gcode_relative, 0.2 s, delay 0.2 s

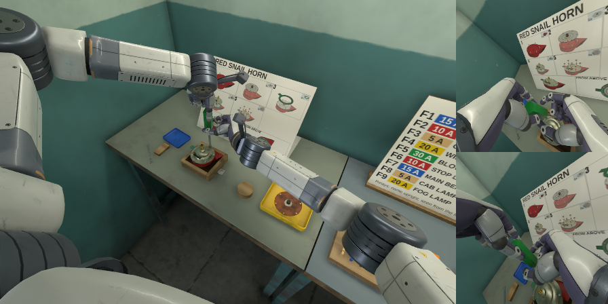R 604 316 164, -3 95 -31, 100 3 0, 23, tips 15 20 124, 15 73 125, 6 43 74, -10 41 66, -22 39 59. L 609 321 206, 0 1 -100, -82 -57 0, 13, tips 15 -26 124, 15 -61 126, 7 -45 63, -10 -42 56, -22 -42 51. Base. Head 24 48. Camera 122 32 645, 61 27 -74, 41 -91 0

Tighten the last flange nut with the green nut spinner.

T1 G91 G1 X0.0 Y0.0 Z0.0 A0.0 B0.0 C0.0 S22.7
T2 G91 G1 X-0.4 Y-1.2 Z0.0 A-0.3 B0.1 C-16.4 S0.0
